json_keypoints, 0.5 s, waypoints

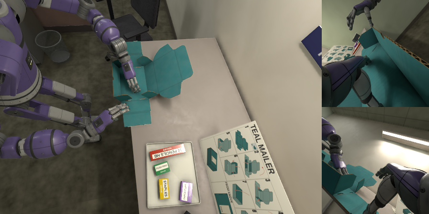R 393 -227 85, 74 37 -56, 51 23 83, 96, tips 16 -12 123, 21 106 124, 4 106 125, -13 107 121. L 477 13 -3, 35 0 -94, -6 100 -2, 96, tips 15 37 105, 21 -130 107, 4 -131 108, -12 -131 104. Base. Camera 480 -537 810, 15 40 -91, 98 -16 9
{"right": {"points": [303.7, -270.8, 152.0, 363.2, -240.3, 36.7, 422.3, -213.2, 132.8], "thumb": [15.6, -11.8, 123.0], "index": [21.0, 105.8, 124.0], "middle": [4.1, 106.2, 125.0], "ring": [-12.5, 106.7, 121.3]}, "left": {"points": [435.7, 13.3, 109.8, 473.7, 71.1, -4.1, 480.8, -44.6, -1.4], "thumb": [14.7, 37.3, 104.7], "index": [21.1, -129.8, 106.5], "middle": [3.9, -130.6, 108.0], "ring": [-12.5, -131.1, 104.3]}, "base": [0.0, 0.0, 0.000]}

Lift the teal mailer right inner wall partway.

{"right": {"points": [308.0, -307.4, 82.7, 391.0, -259.3, -9.8, 422.6, -241.7, 100.4], "thumb": [15.6, -11.8, 123.1], "index": [21.0, 106.3, 123.7], "middle": [4.1, 106.0, 125.8], "ring": [-12.5, 106.6, 121.4]}, "left": {"points": [435.2, 13.8, 102.2, 472.5, 72.9, -11.3, 479.6, -42.9, -9.9], "thumb": [18.3, 35.2, 106.6], "index": [24.1, -123.6, 111.2], "middle": [4.0, -130.2, 108.1], "ring": [-12.5, -131.3, 104.2]}}
